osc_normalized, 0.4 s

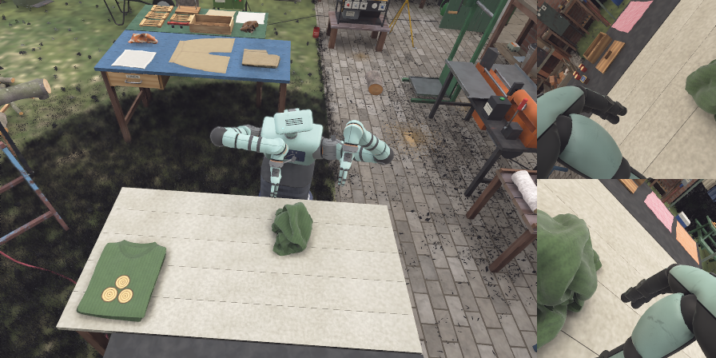R 516 -14 183, 0 0 -100, 100 1 0, 65, tips 13 1 106, 17 77 107, 3 80 105. L 495 267 325, 0 0 -100, -100 0 0, 81, tips 13 10 103, 18 -89 104, 3 -90 105. Base. Camera 1564 105 1372, -68 -10 -73, -19 98 4

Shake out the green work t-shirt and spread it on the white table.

[0.023, 0.090, -0.284, 0.000, 0.000, 0.000, -0.65, -0.001, 0.021, 0.000, 0.000, 0.000, 0.000, 0.000, -0.007, -0.002, 0.000, 0.000, 0.000, 0.000, 0.000, 0.000, -1.00, 0.000, 0.000, 0.000, 0.000, 0.000, 0.000, 0.000, 0.000, 0.000, 0.000, 0.000, 0.000]
